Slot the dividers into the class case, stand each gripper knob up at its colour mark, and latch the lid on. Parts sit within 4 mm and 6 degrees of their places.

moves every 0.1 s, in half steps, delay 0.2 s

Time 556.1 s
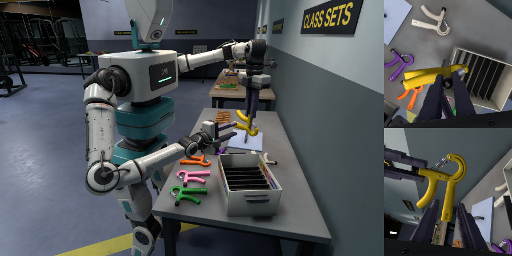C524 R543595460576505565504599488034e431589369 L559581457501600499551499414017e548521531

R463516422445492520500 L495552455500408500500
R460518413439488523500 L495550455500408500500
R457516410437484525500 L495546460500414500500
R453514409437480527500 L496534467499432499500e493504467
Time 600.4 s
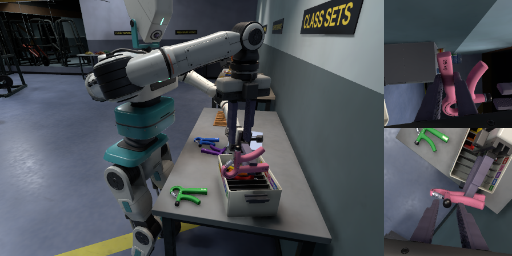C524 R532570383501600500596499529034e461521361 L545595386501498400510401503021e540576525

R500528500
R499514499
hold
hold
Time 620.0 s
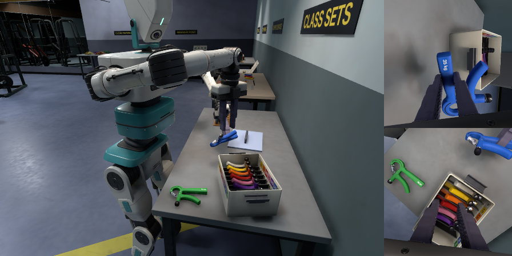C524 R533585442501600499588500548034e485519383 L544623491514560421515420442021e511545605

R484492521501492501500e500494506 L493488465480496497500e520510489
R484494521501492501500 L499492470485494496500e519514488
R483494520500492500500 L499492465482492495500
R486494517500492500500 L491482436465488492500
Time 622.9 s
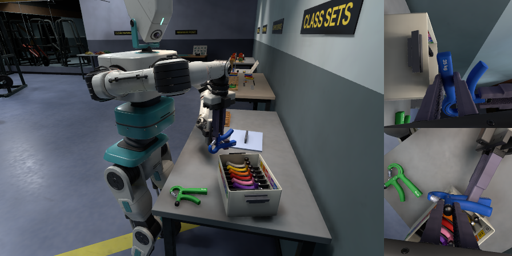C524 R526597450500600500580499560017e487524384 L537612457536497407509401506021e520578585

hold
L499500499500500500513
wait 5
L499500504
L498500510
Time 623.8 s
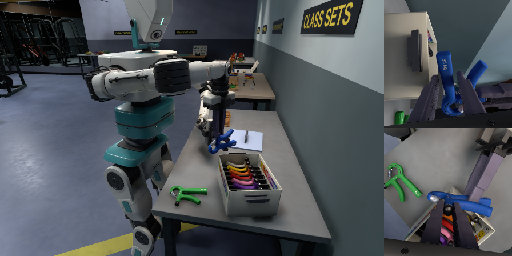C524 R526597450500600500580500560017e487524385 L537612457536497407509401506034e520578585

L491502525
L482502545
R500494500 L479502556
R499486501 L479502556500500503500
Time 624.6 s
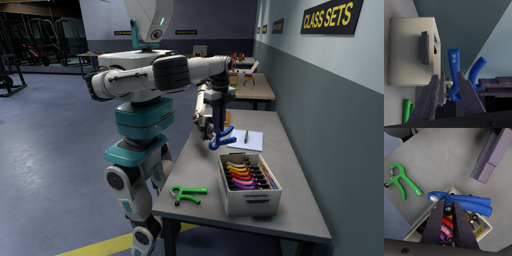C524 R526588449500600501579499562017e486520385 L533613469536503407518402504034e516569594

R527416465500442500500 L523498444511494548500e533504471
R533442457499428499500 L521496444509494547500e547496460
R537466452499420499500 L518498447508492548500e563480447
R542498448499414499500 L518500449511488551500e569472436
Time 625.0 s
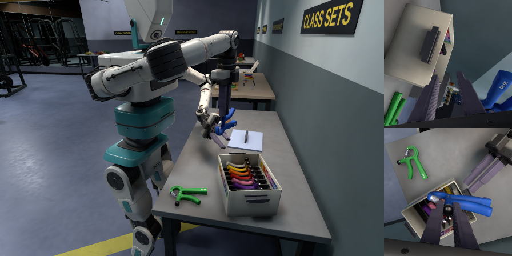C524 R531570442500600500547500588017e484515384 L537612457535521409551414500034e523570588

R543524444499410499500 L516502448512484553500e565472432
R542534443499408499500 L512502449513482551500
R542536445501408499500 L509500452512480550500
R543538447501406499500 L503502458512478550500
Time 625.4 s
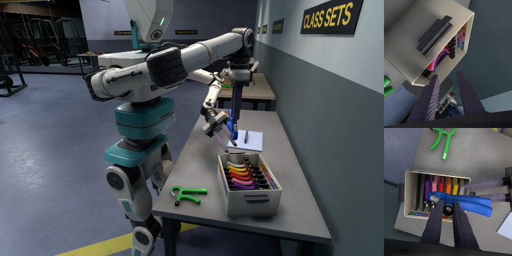C524 R540573430500600500481500598017e484520382 L541612445533541415580440501034e537564573

R543538444499406499500 L499500459513474548500
R543538444499406499500 L496498462515472547500
R542538445499408499500 L491498465514472545500
R540538447499410499500 L483498469515470544500
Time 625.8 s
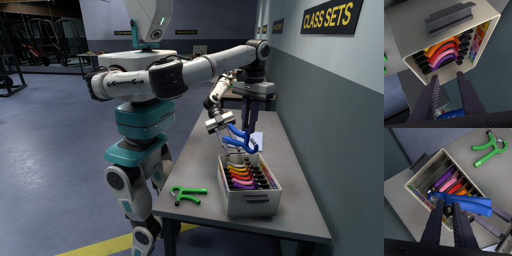C524 R549580419500600500427500568017e485525381 L541611437529558424594468512034e544560560

R537538452499416499500 L479496473515468541500
R529546464500436500500 L475496477516466540500
R520550475500458500500 L471496478515464538500
R509540489500478500500 L465496481515462536500
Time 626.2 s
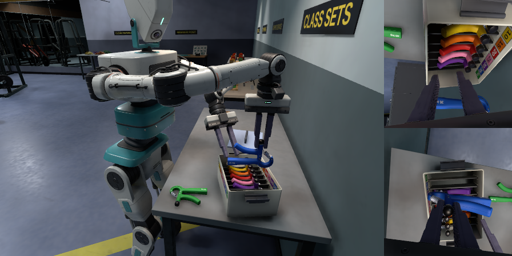C524 R558591407500600500400500506017e487532383 L537611430523577441593500536034e549555539

R501526499 L461496485518460533500
R500510500 L456494489519460531500
R500502500 L453494492518458530500
L449494494521458527500
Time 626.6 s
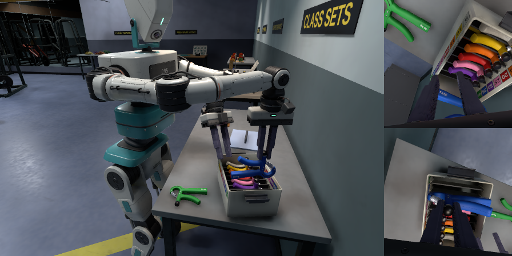C524 R559597405499600500400499496017e488535383 L529610426517588456579515560034e548554527

L445496495521456524500
L442500498521456522500
L441512499522456520500
L439538501522454517500
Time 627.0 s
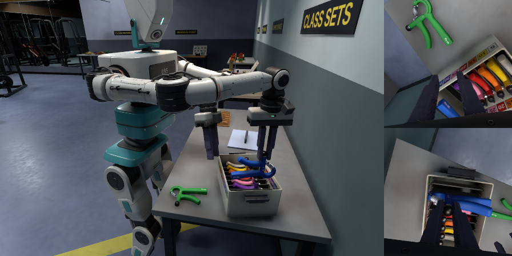C524 R559597405500600500400500497017e488535383 L517609425510596475551517585034e544554511

L441564502521456516500
L449588502518464513500
L463600502515472507500
L479594501508484503500
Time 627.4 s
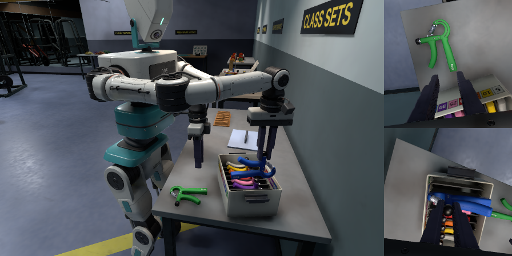C524 R559597405500600500400500497017e488535383 L503622426501600496515504599034e534561496

L492576500501494501500
L497546500
L500522500
hold
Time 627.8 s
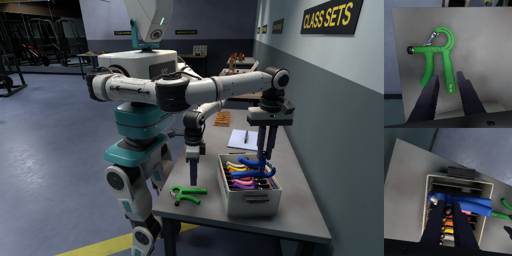C524 R559597405500600500400500497017e488535383 L500638426500600501507499600034e530568494

hold
hold
R500502500500498500500 L501504501
R500508500 L501510501
R499520499 L501524501
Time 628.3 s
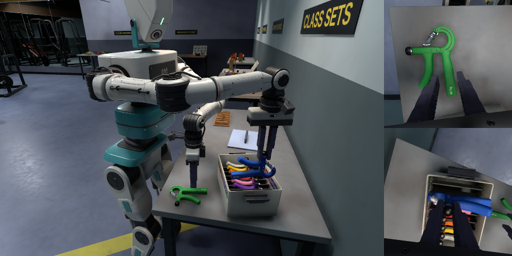C524 R559597405500600500400500497017e488535383 L500640426500600500507500600034e530570495

R499532499 L501536501
R499544501 L501540501
R500550500500498500500 L501538499
R500552500 L500528500
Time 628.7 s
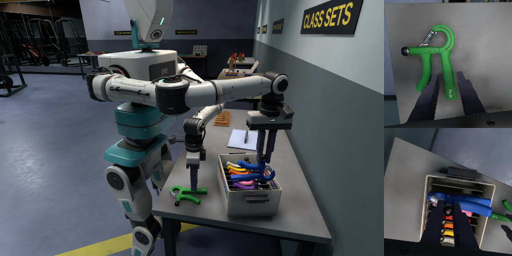C524 R559603405500600500400500496017e487538383 L500646426500600500507500600034e529573495

R500552500 L500512500500500500466
R500552500 L500504500
R500552500
R500552500
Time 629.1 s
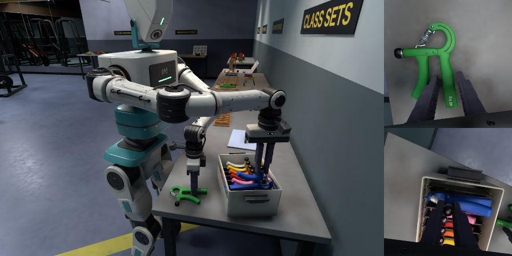C524 R559615405500600500400500495017e488544383 L501651426500600500507500600034e528574495

R500552500
R500546500
R500536500
R500522500
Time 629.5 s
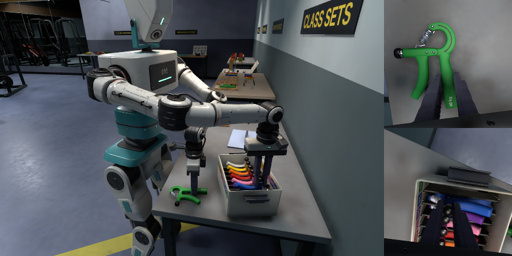C524 R559627405499600500400499495017e488550385 L500651426500600500507500600021e527574495

R500512500500500500517
hold
hold
hold
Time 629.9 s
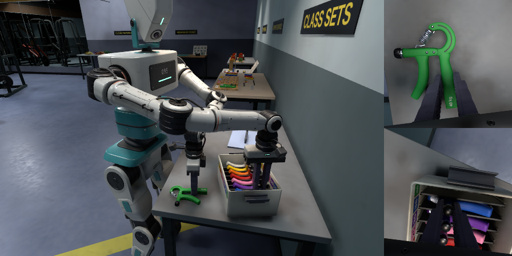C524 R559631405499600500400499495017e488551385 L500651426500600500507500600021e527574495

hold
hold
hold
hold
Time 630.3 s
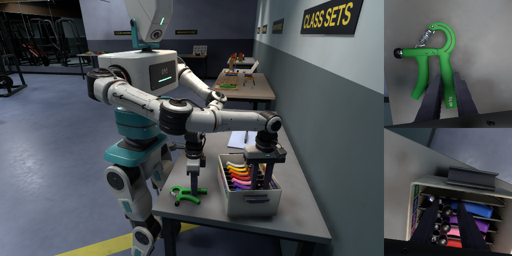C524 R559631405500600500400500495034e488552385 L500651426500600500507500600021e527574495

R500492500 L500492500
R500478500 L500478500
R500448500 L503446500499498499500
R499420501500502500500 L507414502496496496500
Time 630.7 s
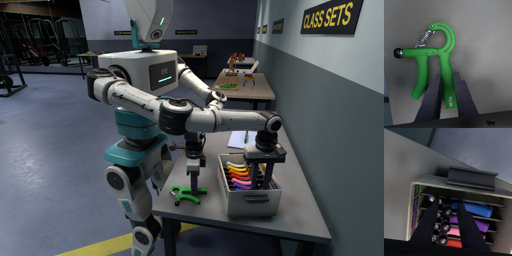C524 R559631405500600500400500495034e488551385 L500650426500600500507500600021e528574495

R497400503500510500500 L520390503486490488500e538450516
R491392506500522500500 L535380502475482480500e545446529
R484398513500546500500 L549388502461474474500
R476408518501568501500 L558404502452468471500
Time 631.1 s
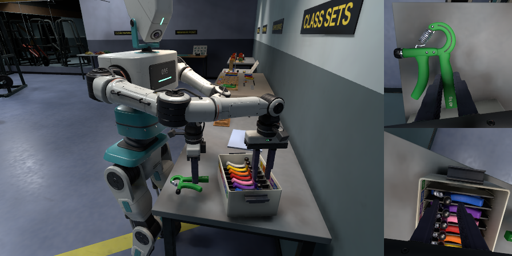C524 R559611406500600500400500501034e487541382 L504629426507599491502509600021e536564499

R471416522501580501500 L565436504448468470500
R470420521501588501500 L565464504445470472500
R469422522500590503500e490456496 L562482504441472477500
R469420522500590503500e490452498 L561486505439474478500
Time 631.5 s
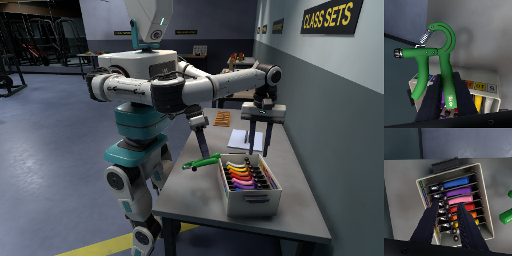C524 R553591410501600500414500551034e484531379 L517611427534585461485546587021e543561512

R469420522500592500500 L559486506438478479500
R469424522500592500500 L559482506434480481500
R469438522501590501500e486448503 L558480508432484482500
R470456524501590501500e483448503 L555480511434488484500
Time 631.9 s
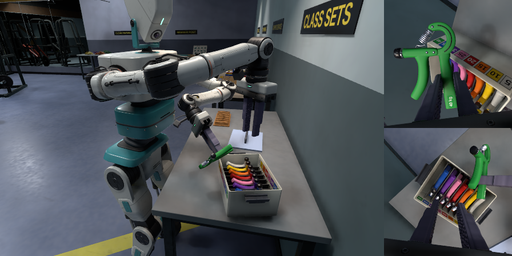C524 R546573415501600500467500594034e482521378 L531608428555553436482583553021e543572530

R470488524501592501500 L549480511438492485500
R469518522501590501500 L541484510446496488500
R471532519501582501500 L525490506465500492500e488514522
R476534518500572500500 L511492503482500495500
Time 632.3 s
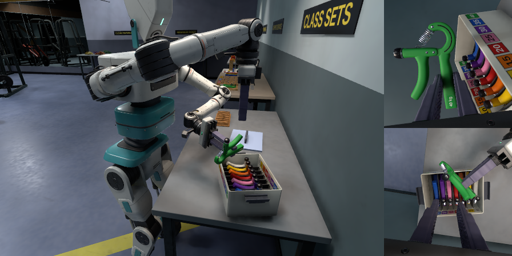C524 R539567420500600500535500594034e478515377 L542605431565512425489599506021e538581543

R483528511500550500500
R491520506501528501500
R497518503501512501500
R499518501
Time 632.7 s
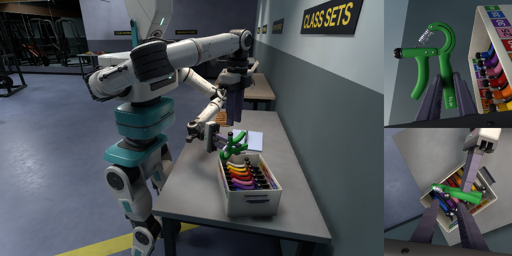C524 R535573423501600500572500570034e477515376 L545604431566500424492599494021e537582544

R500512500
hold
hold
hold
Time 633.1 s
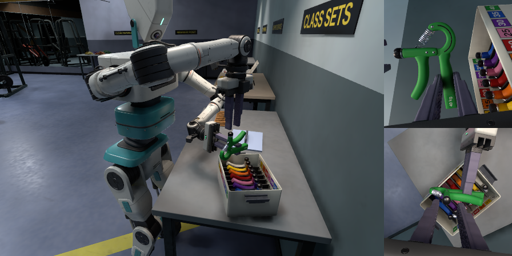C524 R535576423500600500576500566034e477517375 L545604431566501425492599494021e537582544

R497504500500498500500
R497510500
R499524499500498500500
R499538499
R500544500
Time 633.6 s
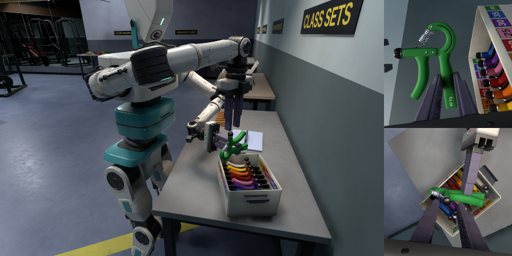C524 R534578423500600500575500566034e477518374 L545604431566500425492599494021e537582544

R500542500
R500528500 L501498501499500499500
R501514499
hold
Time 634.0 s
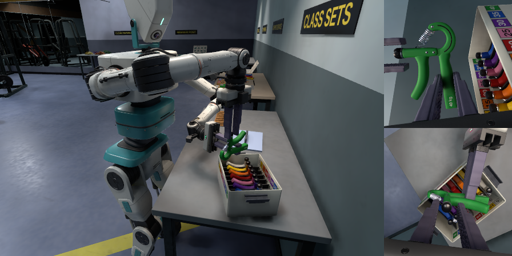C524 R534587423500600500574500567034e477522373 L545603431566500425492599494021e537582544

hold
R500500500500500500466
hold
hold
hold
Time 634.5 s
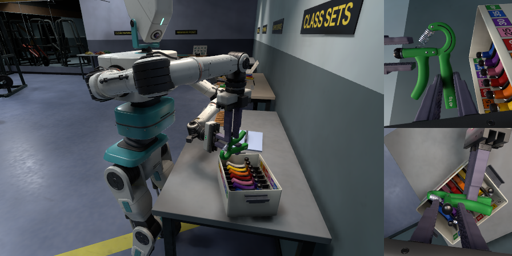C524 R534588423500600500574500567034e477522373 L545603431566500425493600493021e537582544

hold
hold
L499500499
hold
hold
L499500499500502500513
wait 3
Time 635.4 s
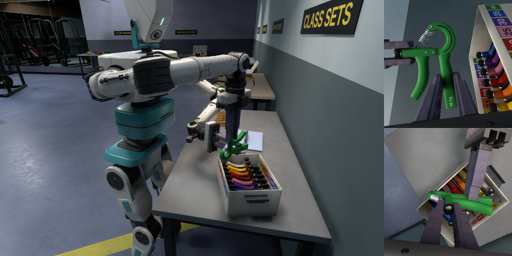C524 R534588423500600500575500566017e478522374 L545604431566500425492599493021e537582544

hold
hold
L499500504
L494500508
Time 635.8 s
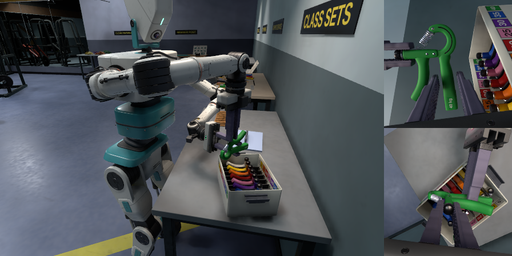C524 R534588423500600500574500567017e478522373 L545603431565500424492599493034e537582544

L481500521500498500500
L466500539
R499494501 L463500550500500503500
R499486501 L470502552497500508500e494498537
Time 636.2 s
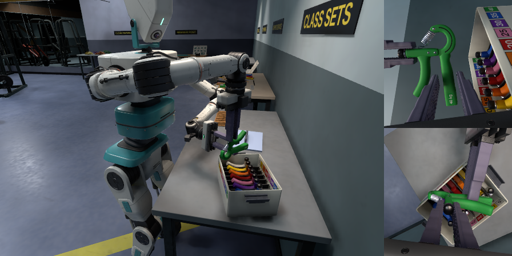C524 R534588423500600500574500567017e478522373 L542603435566500425492599493034e536583546

R501464499500496500500 L501506547491498525506
R504434496500490500500 L550512537484496552500
R510422490500474500500 L587518535476492573500
R517430483499450499500 L606522540472484589500e509432575
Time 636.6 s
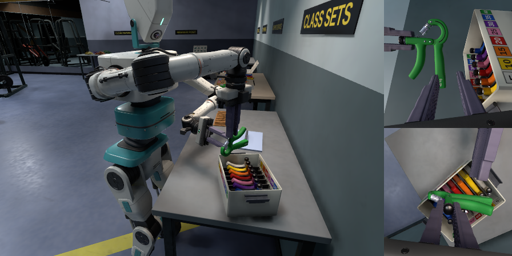C524 R534582423500600500573500568017e477521374 L540605446566507425477597489034e535582555

R524460476499430499500 L608522543472478594500e505428568
R530498471500416500500 L604520547472470594500e501432558
R533528468500408500500 L595522555475462592500e498438547
R534540467499408499500 L585522562476456590500e498442535
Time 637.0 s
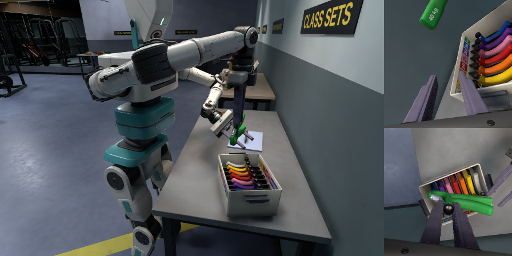C524 R540571418500600500530500595017e478517376 L565610456561538431423550460040e536565574

R533544468500408497500 L575522569478450586500e497448531
R533546468500406500500 L563522576480444583500
R533544468500406500500 L550520586486438580500
R534544469500406497500 L538520594489432578500
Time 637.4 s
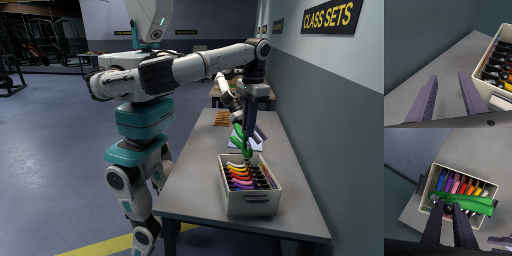C524 R547581410499600500460500592017e481524377 L583614471550565443433488427040e535553581

R533544468500408497500 L524522602492428572500
R533544468499408499500 L511520609495424566500
R532540472500412500500 L501518619499420562500e486478522
R527536474500420500500 L493518624503416558500
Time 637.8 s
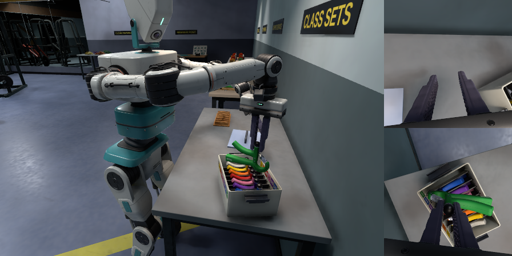C524 R554591403500600500410500543017e484530378 L589618493535585461496460408040e533548586

R522528479499438499500 L484516630508412554500
R513514487499464499500 L475516635513410548500
R504506496500484500500 L473514633516414540500
L473512624519420531500
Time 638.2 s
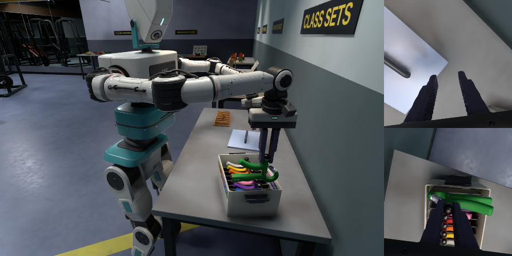C524 R559597399500600500400500499017e486534381 L586621522515597483568478430040e529545591

L477508597518438524500
R500498500 L485504556513462513500
L494502525507482504500
L497502508
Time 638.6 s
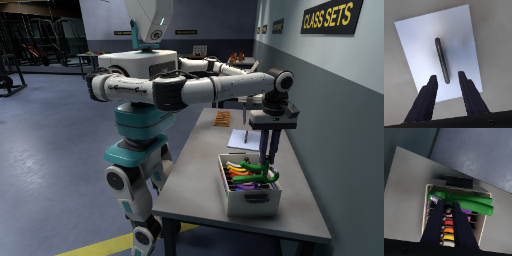C524 R559597399500600500400500496017e486534381 L581623543501600498595499468040e526544594

hold
L500500500
hold
R500500500 L500502500
R500504500 L500508500
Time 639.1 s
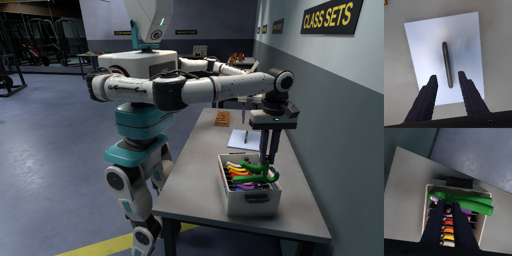C524 R559597399500600500400500496017e486534381 L581623544500600500595500470040e526544594

R500514503 L501520501
R500526503 L500538503
R500538500499498499500 L500556503
R500548500 L501568501e509514489
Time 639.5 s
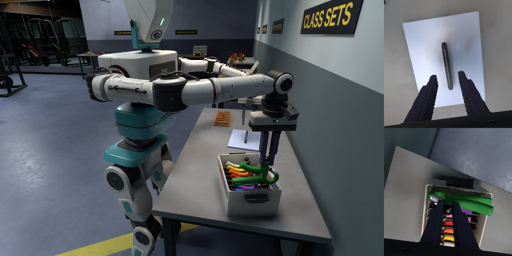C524 R559601399500600500400500496017e486535381 L581628545500600500595500470040e526545594

R500554500500500500500 L501568501500500500500e512514486
R500552500 L500560500e509514489
R500552500 L500544500e504514493
R500552500 L500522500e506504494
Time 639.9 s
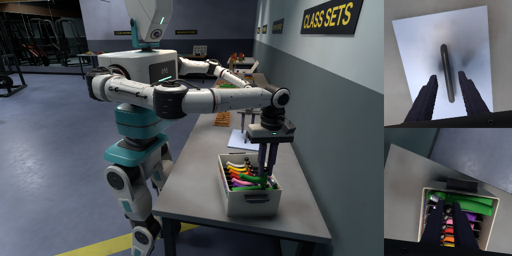C524 R559611399501600500400501496017e486539381 L581641545500600500595500470040e528548592

R500554500 L500510500500500500460e503502497
R500552500
R500546500
R499542501
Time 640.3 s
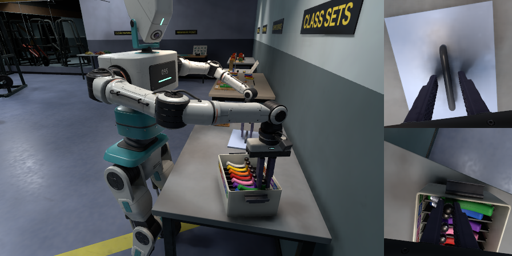C524 R560624399501600500400501496017e486547382 L581646545500600500595500470028e529550590

R500532500
R499516499
R500506500500500500517
hold
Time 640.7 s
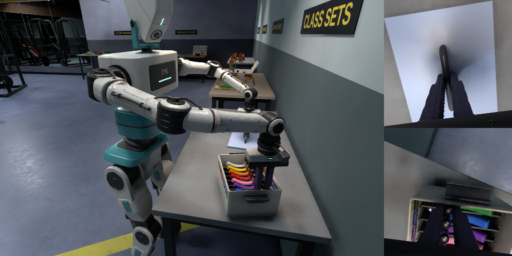C524 R559631399501600500400501496017e487550383 L581646545500600500595500470013e529550590

hold
hold
hold
hold
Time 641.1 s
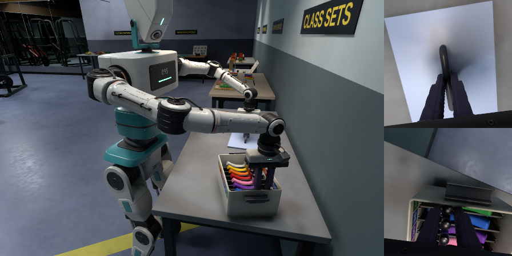C524 R559631399500600500400500496034e487550383 L581646545500600500595500470013e529550590

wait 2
R500488500 L500490500
R500472500 L499476499
R500446500 L497442494500504500500
R499428499501502499466 L495410486500510500500
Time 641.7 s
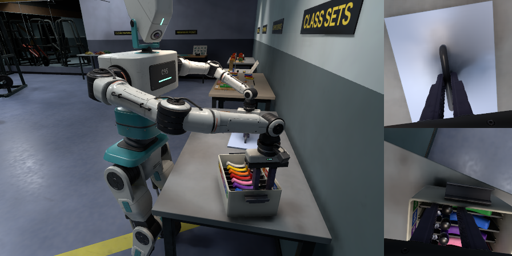C524 R560630399501600500400501496034e487549383 L581644545500600500595500470013e528549591

R497440494509506494500 L488392464500522500500
R496466490517512489500 L477390439500538500500
R493486479530522479500 L467400415501552501500
R490496473546530472500 L460416399501562501500e539484460
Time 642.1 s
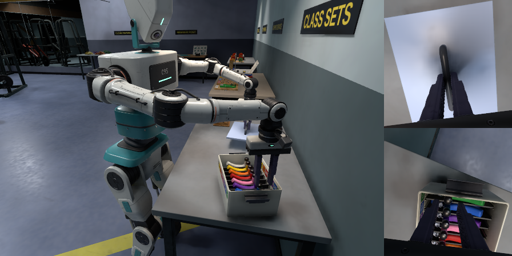C524 R559618399503600502400503498034e485544379 L580628541500600499592499461013e527545593

R489496469556534471500 L456444389500570500500e545488448
R488494467560536473500 L455472382500574500500e549496436
R488492467561534474500 L454490381499574501500e551502423
R488490464564530477500 L452498379499574501500e548502417
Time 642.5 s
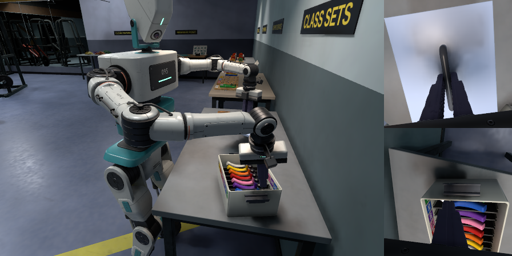C524 R557616393524592530404518522000e466550363 L571609520501600500565500424013e534542585

R486488463567526480500 L452500379500574500500e545502406
R485490462567522483500 L455500379500576500500e540504397
R486498466558518485500 L455498379499576501500e531500397
R489518477547512491500 L452500379499574501500e523502391
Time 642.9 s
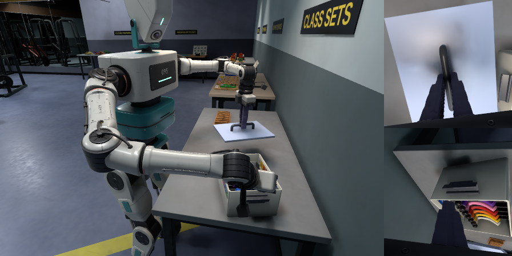C524 R554613386549563560417515553000e447562357 L561608493500600501512501401013e545543566

R495550489528506495500 L452500379499574499500e514498386
R499578496511502497500 L455500379499576499500
R500588500 L455498379499576499500
R500582503 L452498379497576500500
